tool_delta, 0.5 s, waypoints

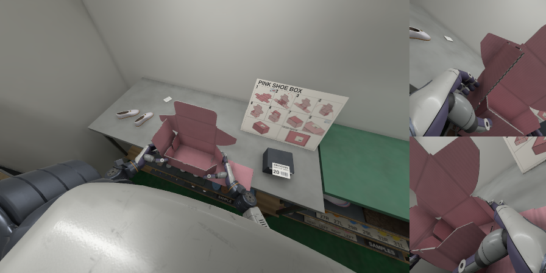R 26 638 267, -92 15 36, 36 -5 93, 96, tips 26 -21 120, 21 131 107, 4 130 108, -13 131 105, -31 127 80. L -192 595 318, 96 22 17, 17 0 -98, 69, tips 15 -4 124, 21 -90 126, 4 -88 125, -12 -85 121, -27 -83 111. Base. Head 21 56. Camera 1531, 0 82 57, 100 0 0

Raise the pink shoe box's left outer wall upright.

R486498502500508507500t500500500i500500500m500500500r500500500l495503495 L499509494501498500499t500500501i500500500m500500500r500499500l499496498
